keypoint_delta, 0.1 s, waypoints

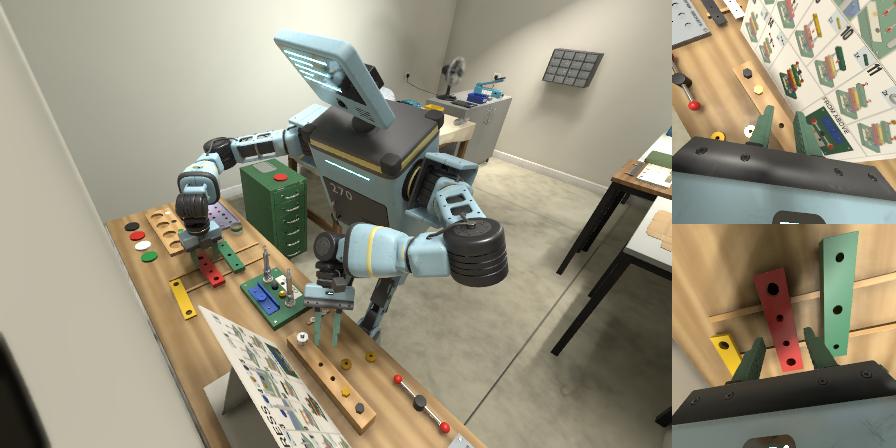R -384 701 766, 0 100 2, 75 -1 66, 54. L 8 624 431, -4 76 -65, -100 -1 6, 29. Base. Camera 761, 3 58 82, 100 -5 0

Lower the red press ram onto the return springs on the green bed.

R500499501 L526531432538501492537501515 B500500500
